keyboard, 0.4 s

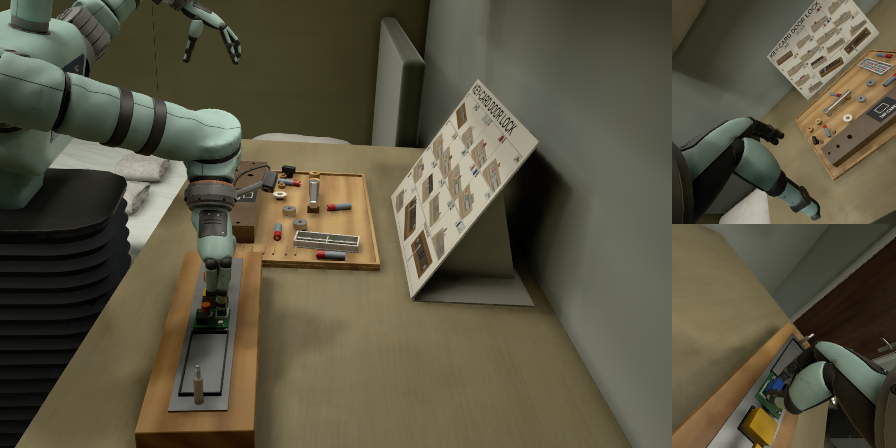R -125 427 692, 0 100 0, 11 0 -99, 5, tips 13 26 104, 13 52 105, 5 37 55. L -247 243 1329, 0 100 0, -99 0 -12, 81, tips 13 10 103, 18 -89 104, 3 -90 105. Base. Camera 1327, 2 41 91, 100 -5 0

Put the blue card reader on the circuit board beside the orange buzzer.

R> w2 x5
